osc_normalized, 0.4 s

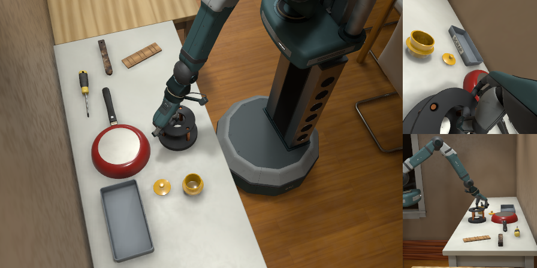R 602 175 83, -5 -8 -100, 93 37 -8, 13, tips 18 27 108, 17 69 107, 5 40 64. Base. Camera 793 875 1293, -21 -46 -87, -92 39 2

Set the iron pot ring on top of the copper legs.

[0.001, 0.000, -0.024, 0.000, 0.000, 0.000, 1.00, 0.000, 0.000, 0.000, 0.000, 0.000, 0.000, 0.000, 0.000, 0.000, 0.000, 0.000, 0.000]
